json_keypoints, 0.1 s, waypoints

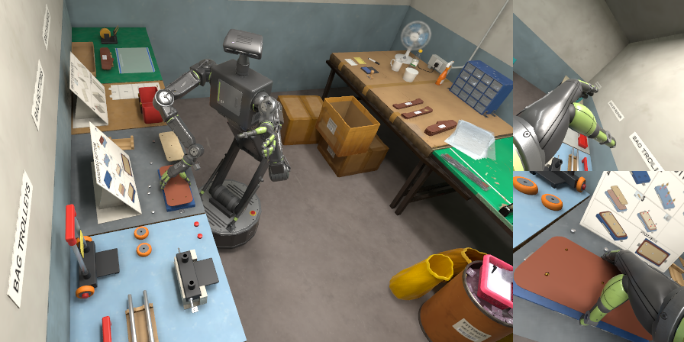R 482 31 32, 11 11 -99, 86 -51 4, 96, tips 16 -22 118, 21 114 120, 4 112 122, -12 114 117, -28 105 102. L 471 440 591, 99 -12 8, -10 -97 -22, 96, tips 15 12 123, 21 -106 124, 4 -106 125, -13 -107 122, -28 -104 102. Base. Camera 1219 944 1332, -61 -38 -70, -64 76 15
{"right": {"points": [469.1, 17.7, 150.3, 432.5, 60.9, 29.6, 532.2, 1.7, 34.0], "thumb": [15.6, -21.7, 118.2], "index": [20.9, 114.3, 119.8], "middle": [4.3, 112.0, 122.5], "ring": [-12.0, 114.3, 117.4], "little": [-27.9, 105.0, 101.8]}, "left": {"points": [352.6, 454.7, 581.2, 465.6, 384.1, 577.7, 477.1, 496.6, 603.7], "thumb": [15.0, 12.0, 123.1], "index": [21.1, -105.6, 124.2], "middle": [4.0, -106.2, 125.3], "ring": [-12.6, -106.9, 121.5], "little": [-28.1, -104.4, 102.2]}, "base": [0.0, 0.0, 0.000]}

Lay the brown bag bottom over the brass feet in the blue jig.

{"right": {"points": [469.2, 16.2, 149.6, 432.3, 61.0, 29.6, 532.1, 1.8, 32.9], "thumb": [16.5, -25.3, 116.0], "index": [21.0, 117.5, 117.6], "middle": [4.4, 115.5, 120.5], "ring": [-12.1, 117.7, 115.3], "little": [-27.9, 108.1, 99.3]}, "left": {"points": [352.8, 454.3, 581.1, 465.8, 383.7, 577.7, 477.3, 496.2, 603.8]}, "base": [-0.4, -0.6, 0.000]}
